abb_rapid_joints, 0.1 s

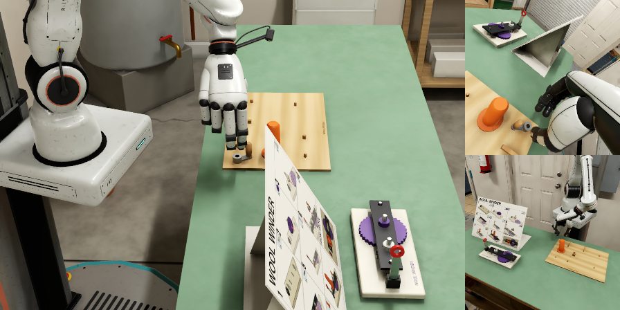R joints -45 8 129 -60 77 115, 412 164 84, 1 -1 -100, 38 -93 1, 32, tips 21 40 176, 33 93 178, 9 93 178, -14 57 93, -31 55 85. Torso joints 542. Base. Camera 880 -1082 981, -29 76 -58, 94 34 -2
MoveAbsJ [-45.1,8.1,128.9,-60.0,77.2,114.7], vmax, fine, tool0;
g_MoveTo 31.9;
Set_thumb [20.7,39.7,176.5];
Set_index [33.3,92.9,178.5];
Set_middle [8.8,92.9,178.0];
Set_ring [-14.0,57.4,93.4];
Set_little [-30.6,55.2,84.7];
Set_torso [541.9];
Set_base [0.0,0.0,0.0];

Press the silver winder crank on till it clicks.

MoveAbsJ [-45.7,8.1,129.5,-58.7,76.5,114.8], vmax, fine, tool0;
g_MoveTo 31.8;
Set_thumb [20.8,39.6,176.5];
Set_index [33.3,93.0,178.5];
Set_middle [8.8,93.0,178.0];
Set_ring [-14.1,57.6,92.6];
Set_little [-30.3,55.2,84.8];
Set_base [-0.1,-0.1,0.0];
